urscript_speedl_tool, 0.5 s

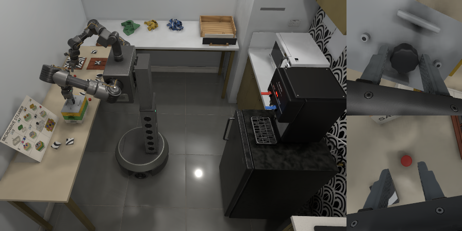R -943 1427 1814, -34 94 4, 14 0 99, 40. L -800 1359 1329, 0 100 0, 12 0 -99, 47. Base. Camera 1522, 0 76 65, 100 0 0

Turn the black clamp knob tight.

speedl(in_tool([0.000, 0.000, 0.000, 0.00, 0.00, 0.00]), a=5) # right
rq_move(162) # right
speedl(in_tool([0.000, -0.001, 0.001, 0.00, 0.00, -1.53]), a=5) # left
rq_move(145) # left
set_base([0.000, 0.000, 0.000])
